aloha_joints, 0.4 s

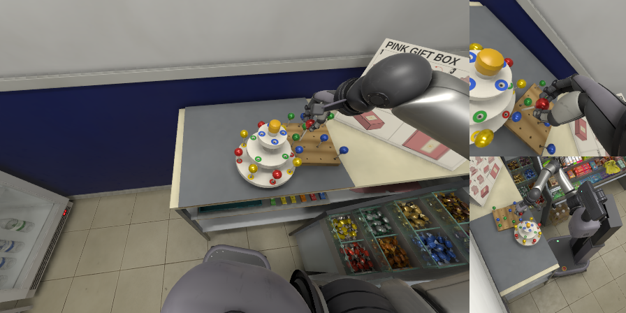R joints 134 63 71 121 -88 -71 49, 458 -135 203, 0 5 -100, 98 18 0, 19, tips 13 23 105, 20 54 105, 5 55 105, -8 35 48. Torso joints 711. Base. Head 9 56. Camera 120 10 512, 55 9 -83, 16 -99 0
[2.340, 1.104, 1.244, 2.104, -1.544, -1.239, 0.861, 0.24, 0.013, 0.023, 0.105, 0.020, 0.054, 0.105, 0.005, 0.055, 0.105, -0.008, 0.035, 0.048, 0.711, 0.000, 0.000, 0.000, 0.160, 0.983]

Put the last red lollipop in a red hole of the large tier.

[2.255, 1.167, 1.179, 2.192, -1.597, -1.083, 0.729, 0.06, 0.014, 0.036, 0.101, 0.019, 0.049, 0.104, 0.005, 0.049, 0.103, -0.008, 0.035, 0.048, 0.712, 0.000, 0.000, 0.000, 0.160, 0.983]
